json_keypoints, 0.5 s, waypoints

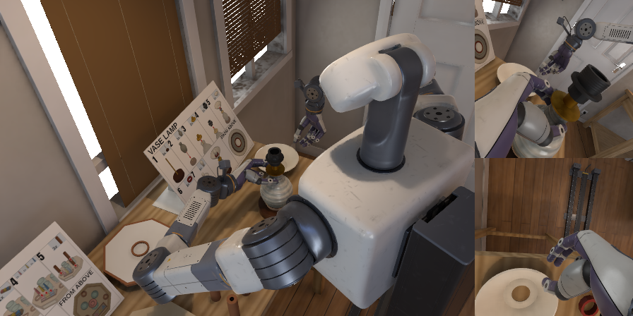R 587 -334 68, 11 66 -75, -12 -74 -67, 27, tips 15 26 124, 23 68 125, 6 68 125, -10 40 66, -22 39 59. L 453 -93 157, -60 -73 -31, -77 64 0, 36, tips 15 -21 124, 24 -69 126, 6 -73 126, -10 -43 56, -22 -42 51. Base. Camera -247 485 1066, 62 -40 -67, -61 -79 -9
{"right": {"points": [574.0, -413.1, 157.7, 590.0, -317.1, 83.8, 584.5, -351.6, 52.6], "thumb": [14.9, 26.1, 124.3], "index": [23.5, 67.8, 125.0], "middle": [6.0, 68.2, 125.0], "ring": [-10.1, 40.4, 66.1], "little": [-21.7, 38.9, 59.4]}, "left": {"points": [525.1, -5.4, 194.8, 431.2, -75.8, 157.4, 474.1, -111.2, 157.6], "thumb": [14.6, -20.5, 123.9], "index": [23.9, -69.5, 125.5], "middle": [6.4, -72.8, 125.6], "ring": [-9.7, -43.3, 55.9], "little": [-22.1, -41.9, 50.5]}, "base": [0.0, 0.0, 0.000]}

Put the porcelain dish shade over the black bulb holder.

{"right": {"points": [576.2, -384.6, 126.6, 591.2, -297.3, 44.8, 588.6, -314.6, 29.2], "thumb": [16.3, 38.6, 121.0], "index": [22.7, 61.7, 123.6], "middle": [6.0, 61.2, 122.7], "ring": [-10.0, 40.3, 63.8], "little": [-20.9, 39.4, 57.6]}, "left": {"points": [525.3, -5.0, 193.9, 437.0, -80.1, 156.7, 469.0, -106.3, 156.6], "thumb": [20.1, -46.5, 116.9], "index": [22.4, -57.2, 122.4], "middle": [4.7, -59.9, 121.6], "ring": [-9.8, -43.5, 55.9], "little": [-21.5, -41.0, 51.0]}, "base": [-0.2, 0.3, 0.001]}
